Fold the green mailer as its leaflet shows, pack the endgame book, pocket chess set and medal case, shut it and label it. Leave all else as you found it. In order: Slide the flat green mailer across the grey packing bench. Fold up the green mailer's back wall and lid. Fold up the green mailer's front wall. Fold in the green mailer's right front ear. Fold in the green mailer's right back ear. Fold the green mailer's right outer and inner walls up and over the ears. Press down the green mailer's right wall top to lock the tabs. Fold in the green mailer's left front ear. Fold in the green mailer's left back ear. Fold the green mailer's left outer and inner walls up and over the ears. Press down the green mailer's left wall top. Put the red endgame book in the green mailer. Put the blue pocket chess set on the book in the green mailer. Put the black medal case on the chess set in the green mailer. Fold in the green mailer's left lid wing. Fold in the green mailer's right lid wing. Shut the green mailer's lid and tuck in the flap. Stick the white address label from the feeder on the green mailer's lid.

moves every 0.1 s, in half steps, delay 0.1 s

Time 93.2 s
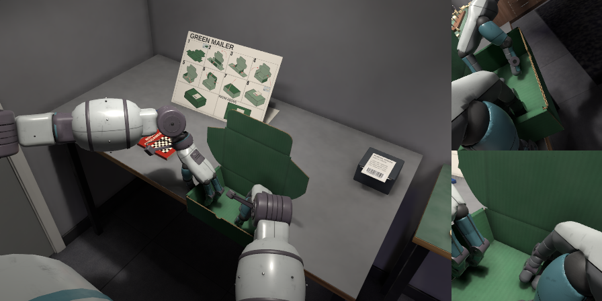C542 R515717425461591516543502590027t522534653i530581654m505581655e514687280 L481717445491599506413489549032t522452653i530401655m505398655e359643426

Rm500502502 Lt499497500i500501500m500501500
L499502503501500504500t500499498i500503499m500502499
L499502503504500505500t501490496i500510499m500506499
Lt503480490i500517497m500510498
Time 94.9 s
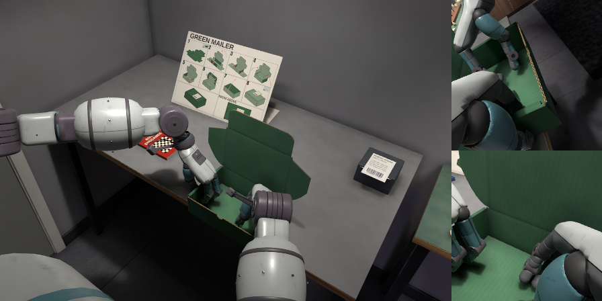C542 R516716424463592514544504590028t522534653i530581654m505584656e516687280 L481717446487599508414485548006t522437649i529413654m506409653e361643427

R549508503486500477500 L501508497
R552506504486500477500 L501504497i500515496
R550508505489500478500 L500500500
R535504516493500485500 L500500513
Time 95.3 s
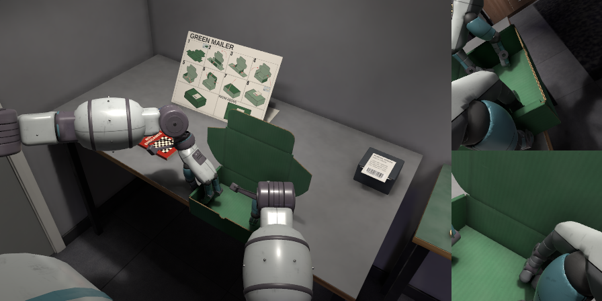C542 R527717424479598505545505589026t522534653i530581654m506581654e521683285 L481717446487599507414485548005t523436650i530413654m506409653e361643427

R514502531496500493500 L502500527t501481491i500517496m500506499e513490506
R507502546 L503502543
R508502558500498500500 L506504557501498502500
R508504565 L507508561t500481491i500519496m500507498
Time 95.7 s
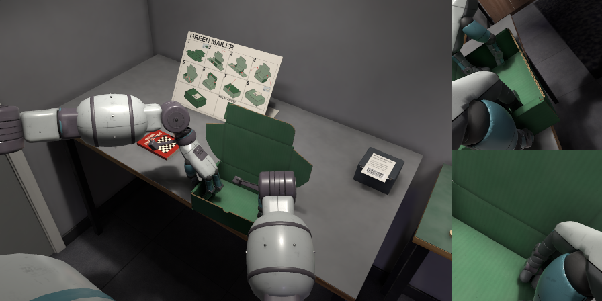C542 R532717430485599501545505589026t522534653i530581654m506581654e522680293 L482716452487599508413485548005t523436650i530412654m506410654e363641428

R510504564 L507504561500498500500
R508504556500500500500 L505502555
R506504544m499501500 L503504541
R502504527 L500506525
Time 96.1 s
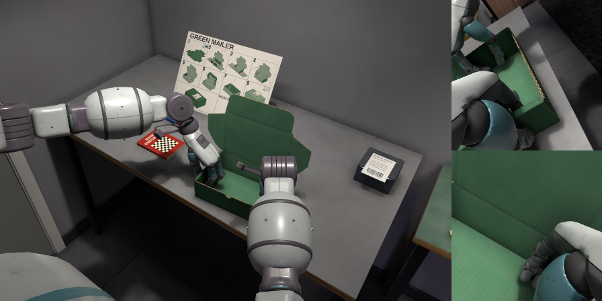C542 R534717444485599501543506590026t522534653i530581654m506581654e521675306 L483716464487599507413485546005t523436650i530412655m505410654e369640429

hold
hold
hold
R481498506506496513500 L501502497t500488494i500512497m501505498
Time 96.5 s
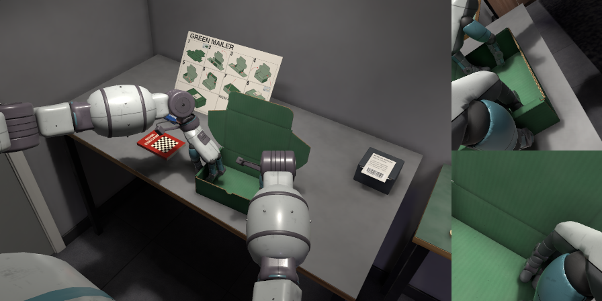C542 R534717447486599501543505590026t522534653i530581654m506581654e521674309 L483716467487599507413485546005t523436650i530412655m505410654e371640429

R461496510511490526500m500501501 L505502496t500498499i500502500m500501500
R445496513514488536500 L507500496t500501500i500499500m500499500
R447500513516488537500m501500500e499504492 L507500496
R463512508513492527500e511498488 L507500496i500499500m500498500
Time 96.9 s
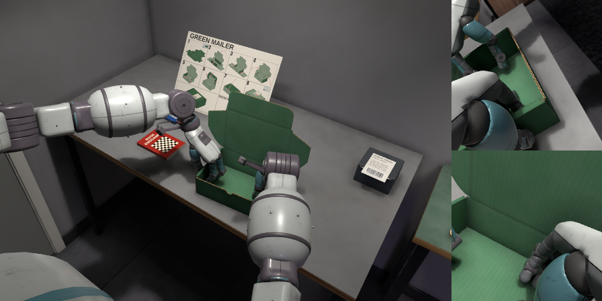C542 R527716450471595506537506593027t522534653i530581654m505582655e519675309 L484716467487599507413485546007t523438651i530411655m506410654e372640429

R488522502e513496489 L507500496t500500499i500499500
R496518499502500506500e507498496 L507500496t500503500i500497500m500497500
L507500496t500502499i500497500
L507498496i500499500m500499500
